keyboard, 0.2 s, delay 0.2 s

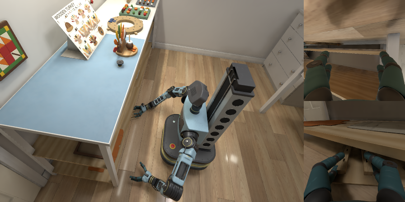R -72 1432 1063, -90 24 -37, -38 0 93, 43, tips 19 -30 131, 19 30 131, -19 48 131, -19 -46 132. L -8 1377 433, -80 31 52, -54 0 -84, 112, tips 19 66 131, 19 -66 131, -19 -66 131, -19 66 131. Base. Camera 1468, 6 75 65, 100 -8 0

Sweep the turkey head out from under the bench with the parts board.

R> d1 s1 q1
